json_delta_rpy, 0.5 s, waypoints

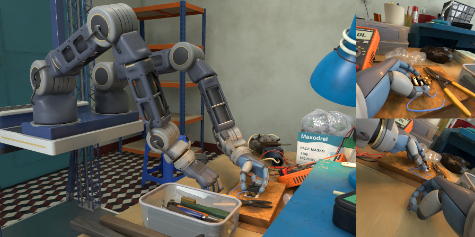R 754 -37 579, 7 42 -90, 98 -17 0, 0, tips 15 31 90, 16 44 92, 6 36 57, -9 35 50. L 867 -31 619, 13 -84 -52, -99 -12 -5, 19, tips 13 -17 105, 13 -61 106, 5 -36 57, -8 -35 51. Camera 1092 -758 931, -53 83 -17, 85 53 0

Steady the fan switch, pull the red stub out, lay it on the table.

{"right": {"position": {"x": -5.8, "y": -2.4, "z": 37.3}, "grip": 0.49, "thumb": {"thumb_x": -2.2, "thumb_y": -28.4, "thumb_z": 7.5}, "index": {"index_x": -3.1, "index_y": 31.1, "index_z": 7.2}, "middle": {"middle_x": 0.0, "middle_y": 0.0, "middle_z": 4.9}, "ring": {"ring_x": 0.0, "ring_y": -1.0, "ring_z": 4.1}}, "left": {"position": {"x": -20.7, "y": 20.9, "z": 41.6}, "rotation": {"roll": 0.0, "pitch": 0.0, "yaw": 0.1}, "grip": 0.51, "thumb": {"thumb_x": -0.5, "thumb_y": 14.9, "thumb_z": -0.9}, "index": {"index_x": -0.3, "index_y": -14.8, "index_z": -1.0}, "middle": {"middle_x": 0.0, "middle_y": -0.6, "middle_z": 4.6}, "ring": {"ring_x": 0.0, "ring_y": 1.0, "ring_z": 4.0}}}
